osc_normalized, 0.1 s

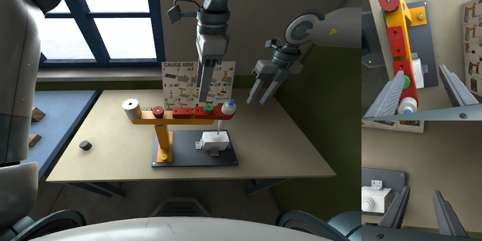R 531 -328 219, 0 0 -100, -3 -100 0, 46. L 471 -70 319, 0 0 -100, 100 1 0, 68. Base. Head 0 50. Camera 132 -2 567, 64 0 -77, 0 -100 0

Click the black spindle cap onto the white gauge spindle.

[0.000, 0.000, 0.000, 0.000, 0.000, 0.000, 0.28, 0.073, 0.144, -0.062, 0.000, 0.000, 0.000, -0.07, 0.000, 0.000, 0.000, 0.000, 0.000]
